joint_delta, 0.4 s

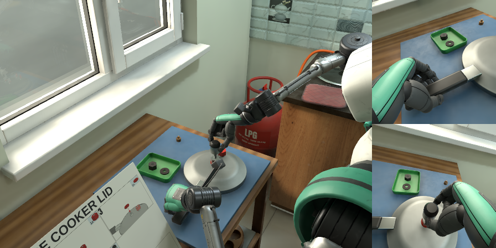R joints 115 46 -114 122 49 -54 109, 515 -47 126, 10 39 -92, 99 -15 4, 13, tips 15 28 124, 15 67 125, 7 45 62, -10 43 56, -22 42 51. L joints 14 39 -17 128 30 -71 53, 478 146 45, 9 -40 -91, -99 -13 -4, 26, tips 15 -25 124, 21 -67 126, 4 -66 125, -12 -65 122, -28 -63 108. Torso joints 229. Base. Camera -2 690 819, 54 -62 -56, -76 -64 -3

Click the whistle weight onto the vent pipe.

R501497487498490508511487t503528489i505472489m500500500r500500500l501499501 L499499500500498500501485t503469489i500518494m500506498r500501500l501503500
